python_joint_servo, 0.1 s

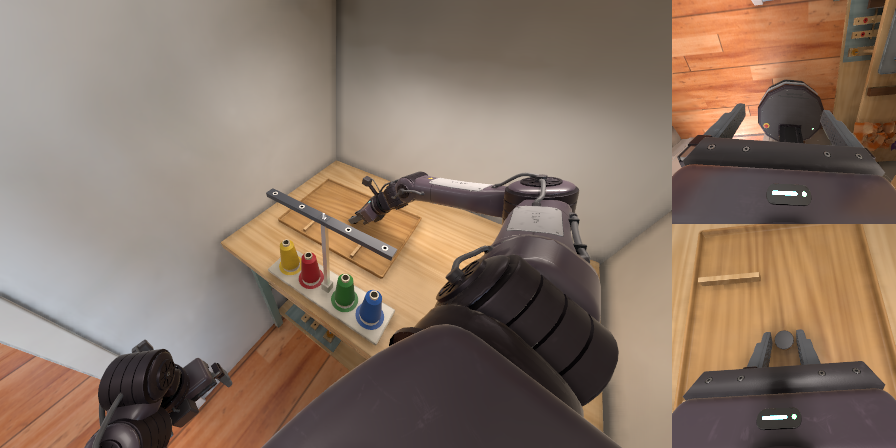R joints 16 80 -40 76 -28 11 -110, 536 -551 850, 63 14 -76, 22 -98 0, 34. L joints -9 -5 -17 119 -20 -113 35, 365 84 862, 0 0 -100, 0 -100 0, 110. Torso joints 752. Base. Head -43 45. Camera 113 -59 1465, 51 -48 -71, -68 -73 0
right.servo_j([0.287, 1.388, -0.696, 1.322, -0.484, 0.190, -1.925])
right.gripper.move(0.034)
left.servo_j([-0.159, -0.094, -0.301, 2.078, -0.352, -1.974, 0.611])
left.gripper.move(0.110)
torso.move(0.752)
base.move(0.000, 0.000, 0.000)
head.move(-0.751, 0.787)

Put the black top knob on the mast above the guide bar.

right.gripper.move(0.022)
head.move(-0.749, 0.785)
